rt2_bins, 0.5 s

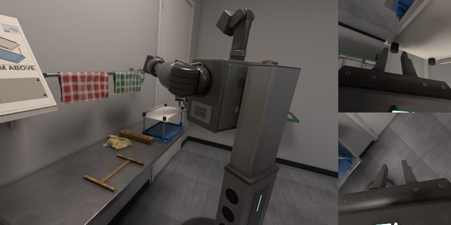R 505 -434 233, 41 0 -91, -1 -100 0, 34. L 581 -144 188, 47 -40 -79, 64 77 0, 32. Base. Camera -429 638 487, 80 -53 -28, -53 -85 7

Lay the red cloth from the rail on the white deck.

0 124 182 132 142 124 96 175 113 180 148 114 141 172 181 128 128 128
